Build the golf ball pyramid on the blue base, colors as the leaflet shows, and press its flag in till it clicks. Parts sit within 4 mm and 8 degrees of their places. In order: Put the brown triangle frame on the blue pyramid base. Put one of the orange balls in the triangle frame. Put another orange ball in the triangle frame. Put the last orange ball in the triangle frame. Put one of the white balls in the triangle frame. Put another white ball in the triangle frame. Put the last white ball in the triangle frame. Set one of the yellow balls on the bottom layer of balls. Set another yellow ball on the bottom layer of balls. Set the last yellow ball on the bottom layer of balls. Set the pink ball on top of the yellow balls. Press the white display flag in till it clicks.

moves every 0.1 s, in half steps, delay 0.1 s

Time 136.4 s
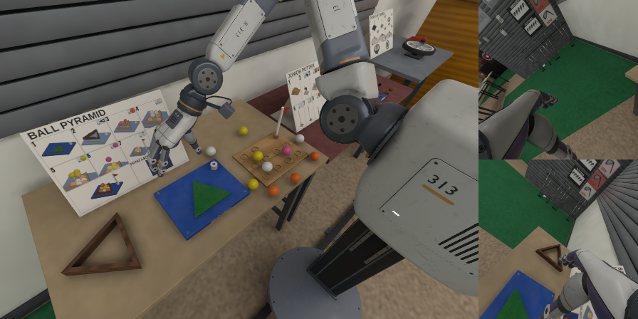C547 R467605346500600500425500434096t515488623i521606624m504606625r487607622l472604602e534501396 L496601214500600500575500566096t515512623i521394624m504394625r487393622l472396602e582587195

hold
B500500498
B501500493
B503500485
B505500476
B507500468
B508500460
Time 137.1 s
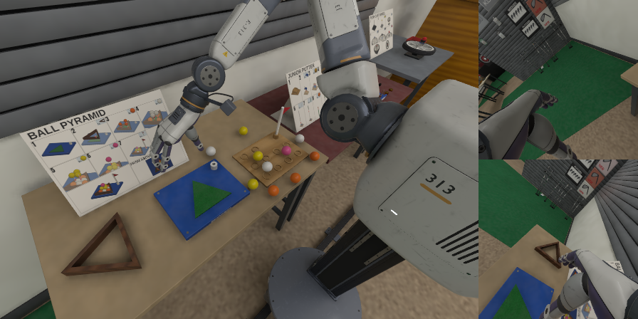C547 R468605351500600500422500437096t515488623i521606624m504606625r487607622l472604602e537501398 L492600218500600500577500563096t515512623i521394624m504394625r487393622l472396602e577587196

B509501454
B510501446
B511501440
B512502434
B513503430
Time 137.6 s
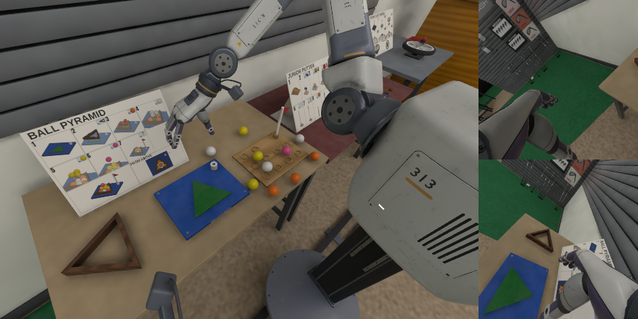C547 R474605374500600500412500453096t515488623i521606624m504606625r487607622l472604602e553501408 L472601239500600500588500547096t515512623i521394624m504394625r487393622l472396602e548587202

B514504425
B514504421
B513505418
B513506414
B513507412
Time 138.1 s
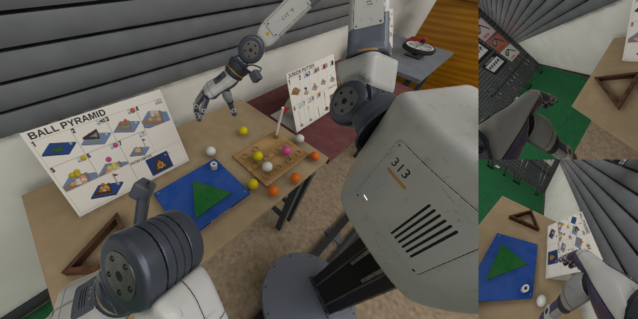C547 R490605400500600500403500476096t515488623i521606624m504606625r487607622l472604602e573501414 L454601269500600500597500524096t515512623i521394624m504394625r487393622l472396602e522587213

B512507412
B511507411
B509508413
B508508414
B507507415
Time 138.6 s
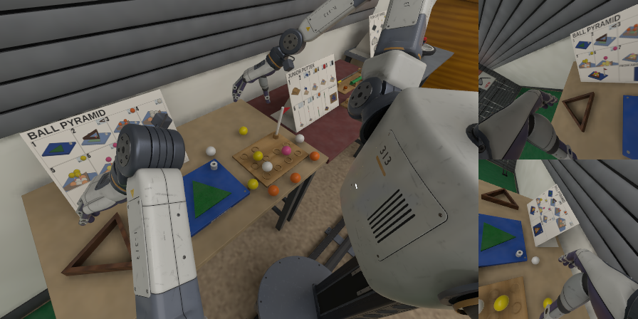C547 R521605425500600500400500508096t515488623i521606624m504606625r487607622l472604602e604501412 L446601312500600500600500492096t515512623i521394624m504394625r487393622l472396602e493587237

B506507417
B505507421
B505506426
B503505430
B502505435
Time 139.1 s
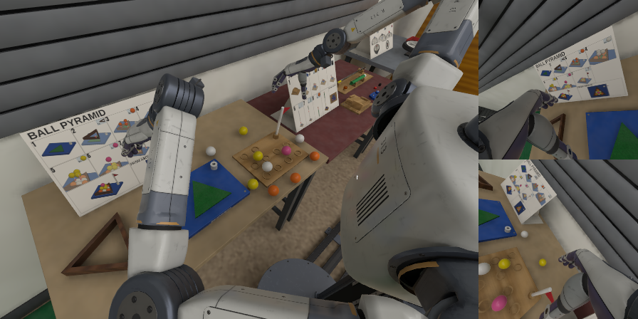C547 R557605438500600500407500536096t515488623i521606624m504606625r487607622l472604602e633501402 L454600351500600500593500464096t515512623i521394624m504394625r487393622l472396602e477587266

B502504441
B502503447
B501502455
B500502462
B500502470
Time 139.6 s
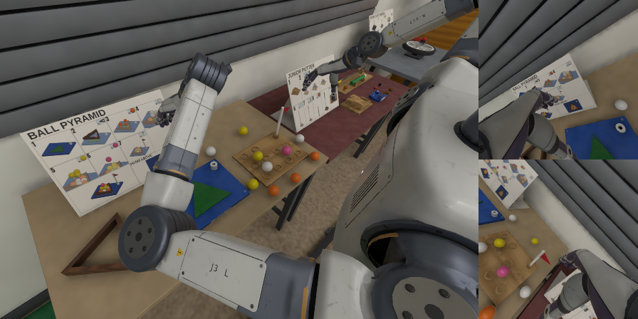C547 R586605441500600500416500554096t515488623i521606624m504606625r487607622l472604602e652501390 L466601377500600500584500446096t515512623i521394624m504394625r487393622l472396602e472587289

B500501477
B500500485
hold
hold
hold
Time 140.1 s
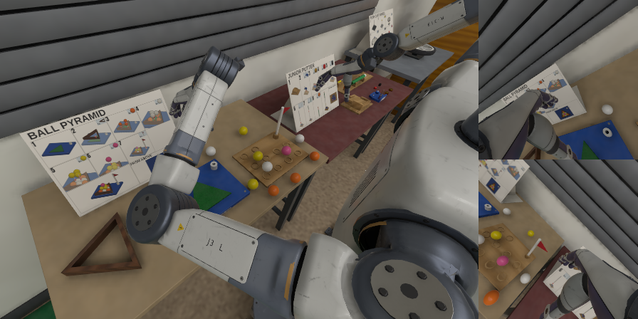C547 R597605441500600500420500560096t515488623i521606624m504606625r487607622l472604602e659501385 L473600385500600500580500440096t515512623i521394624m504394625r487393622l472396602e472587297

hold
hold
hold
E501500
E513500
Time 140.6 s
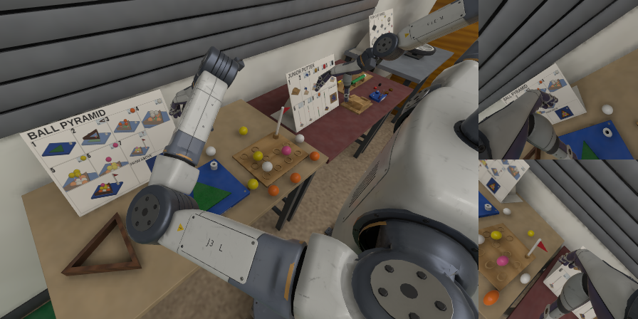C547 R596605441500600500420500560096t515488623i521606624m504606625r487607622l472604602e659501385 L473601385500600500580500440096t515512623i521394624m504394625r487393622l472396602e472587297

E537500
E569500
E603500
E631500
E650500
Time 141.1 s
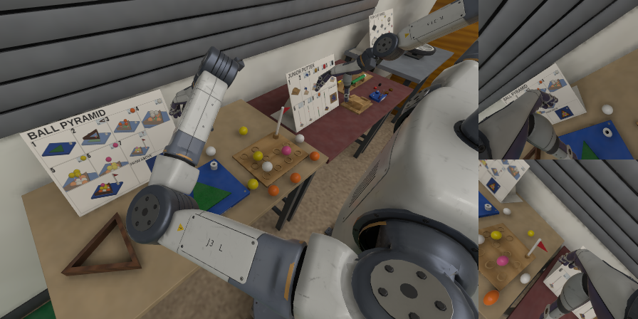C547 R596605441500600500420500560096t515488623i521606624m504606625r487607622l472604602e659501385 L473601385500600500580500440096t515512623i521394624m504394625r487393622l472396602e472587297

E659500
E657500
E645500
E622500
E591500
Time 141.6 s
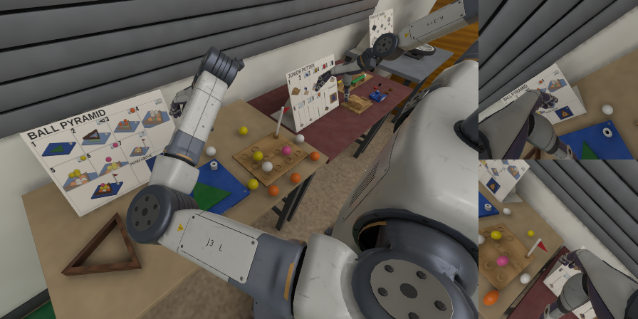C547 R596605441500600500420500560096t515488623i521606624m504606625r487607622l472604602e659501385 L473601385500600500580500440096t515512623i521394624m504394625r487393622l472396602e472587297

E555500
hold
hold
hold
hold
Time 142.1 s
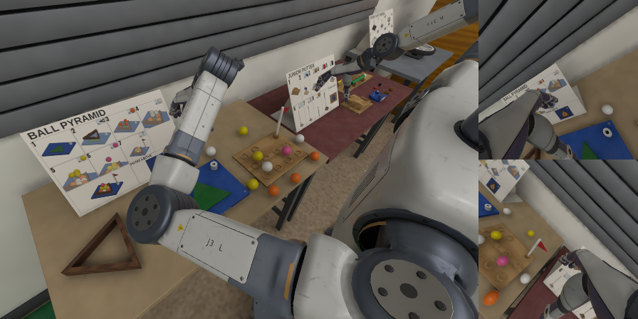C547 R596605441500600500420500560096t515488623i521606624m504606625r487607622l472604602e659501385 L473600385500600500580500440096t515512623i521394624m504394625r487393622l472396602e472587297

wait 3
Lr500502500
Li501500500m501500500r500520501l501508504
Li502500500r501552487l503537506
Lm502500500r502563458l507561486
Li502500500r502543447l506554461
Lr502515460l505528455
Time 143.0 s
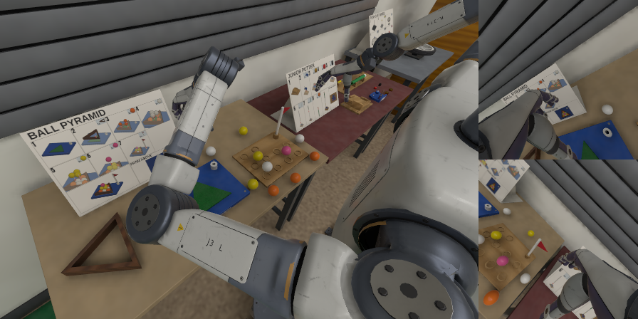C547 R596605441500600500420500560096t515488623i521606624m504606625r487607622l472604602e659501385 L473601385500600500580500440096t515512623i523395624m506394625r489455596l476448601e472587297

Lr501501486l501504473
Lr500500498l500500491
L499500499t500495501i500507501m500506500r500500497l500499495
L495504491500502500500t500488501i500515501m500512500l500500496
L489510483500504500500t500488501i500514501m500512500
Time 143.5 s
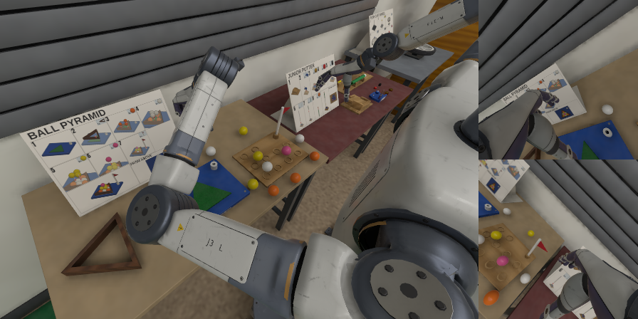C547 R596605441500600500420500560096t515488623i521606624m504606625r487607622l472604602e659501385 L473600385500600500580500440096t515509624i524399625m506397625r490460568l479461562e471587297

L476522465500510500500t500487500i500511500m500512500
L462532448500514500500t500488500i500511500m500512500
L450542429500518500500t500487500i500511500m500512500
L443548419500520500500t500498500i500499500m500503500
L440550413500522500500t500487499i499504499m500505499r500500499l500500499
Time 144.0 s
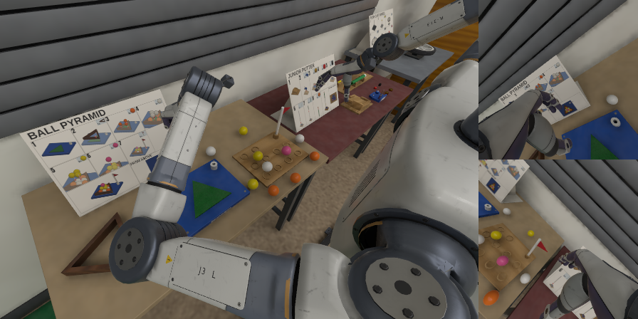C547 R596605441500600500420500560096t515488623i521606624m504606625r487607622l472604602e659501385 L465607374500600500573500432056t515489624i524419626m506417625r490460566l479461560e468592285

L439552412500524500500t500497500i500503500m500505500r500499500
L439552412500524500500t500496500m500505500e491510374
L440552411499524499500t500491499i500506500m500506500r500500499
L439550412501522499500t502475495i499512498m500511497r500500497l501499498
L439550412501522499500t500502500i500499500m500499500r500501500l501500501
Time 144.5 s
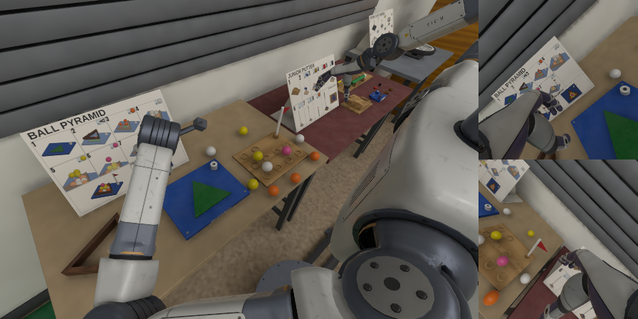C547 R596605440500600500420500560096t515488623i521606624m504606625r487607622l472604602e659501385 L450620352500600499558500418041t515480624i524424625m506423625r490460566l478461559e465596255

L439552412500522500500m500496501r500500501
L439552412500522500500
L439552412500522500500i500498500
L440550413500522500500
L439552412500524500500
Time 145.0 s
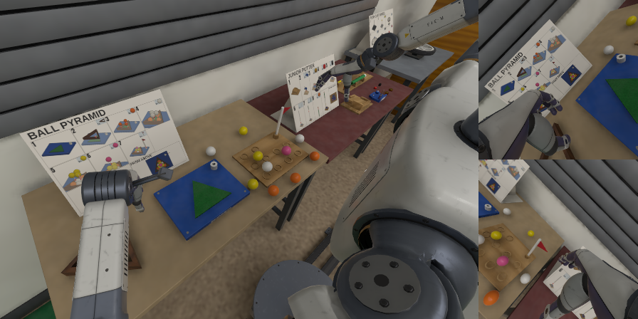C547 R596605441500600500420500560096t515488623i521606624m504606625r487607622l472604602e659501385 L434634328500600500540500408048t515485624i524422625m506422625r490460566l479461560e470594229

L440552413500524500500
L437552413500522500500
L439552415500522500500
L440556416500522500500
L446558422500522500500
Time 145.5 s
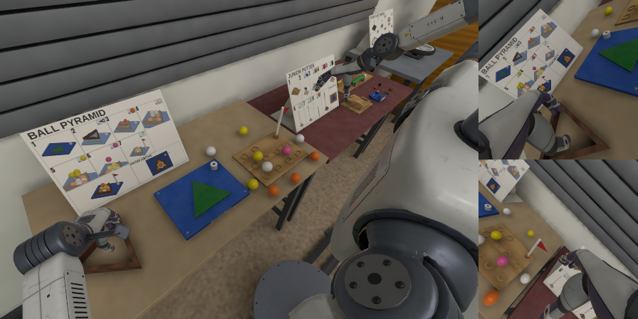C547 R596605441500600500420500560096t515488623i521606624m504606625r487607622l472604602e659501385 L420646307500600500522500402048t515485624i524422625m506422625r490460566l479461560e473593220

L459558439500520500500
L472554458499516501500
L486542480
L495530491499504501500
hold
